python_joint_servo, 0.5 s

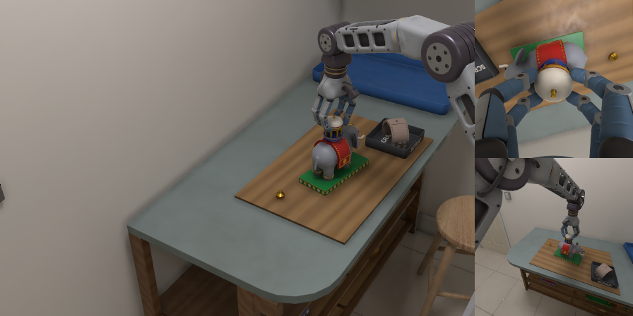R joints 22 36 75 0 68 -90, 903 -244 199, 1 0 -100, 37 93 0, 41, tips 19 -28 147, 18 29 145, -18 24 146, -18 -24 145. Torso joints 348. Base. Camera 244 1106 1131, 49 -66 -58, -82 -57 -5
arm.servo_j([0.385, 0.628, 1.313, -0.002, 1.194, -1.573])
arm.gripper.move(0.041)
arm.move_thumb(0.019, -0.028, 0.147)
arm.move_index(0.018, 0.029, 0.145)
arm.move_middle(-0.018, 0.024, 0.146)
arm.move_ring(-0.018, -0.024, 0.145)
torso.move(0.348)
base.move(0.000, 0.000, 0.000)

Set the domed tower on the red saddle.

arm.servo_j([0.381, 0.604, 1.239, -0.002, 1.292, -1.577])
arm.gripper.move(0.049)
arm.move_thumb(0.019, -0.032, 0.146)
arm.move_index(0.018, 0.033, 0.145)
arm.move_middle(-0.018, 0.030, 0.146)
arm.move_ring(-0.018, -0.029, 0.145)
